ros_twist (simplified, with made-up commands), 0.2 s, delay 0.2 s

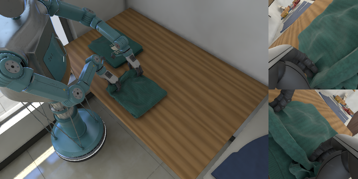R 394 26 824, 4 -3 -100, 85 -53 5, 39, tips 15 20 125, 21 74 125, 4 74 125. L 525 138 823, 4 -3 -100, -75 66 -5, 39, tips 15 -19 124, 21 -73 125, 4 -73 126. Base. Camera 579 -783 1888, -5 59 -80, 100 0 -6

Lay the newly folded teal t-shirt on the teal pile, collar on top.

right_twist: {linear: {x: 0.000, y: 0.000, z: 0.000}, angular: {x: 0.00, y: 0.00, z: 0.00}}
right_gripper: {position: 0.044}
right_thumb: {thumb_x: 0.000, thumb_y: 0.008, thumb_z: -0.001}
right_index: {index_x: 0.001, index_y: -0.032, index_z: 0.007}
right_middle: {middle_x: 0.000, middle_y: 0.000, middle_z: 0.000}
left_twist: {linear: {x: 0.000, y: 0.000, z: 0.000}, angular: {x: 0.00, y: 0.00, z: 0.00}}
left_gripper: {position: 0.045}
left_thumb: {thumb_x: 0.000, thumb_y: -0.011, thumb_z: 0.000}
left_index: {index_x: 0.001, index_y: 0.022, index_z: 0.009}
left_middle: {middle_x: 0.000, middle_y: 0.000, middle_z: 0.000}
cmd_vel: {linear: {x: 0.000, y: 0.000}, angular: {z: 0.00}}
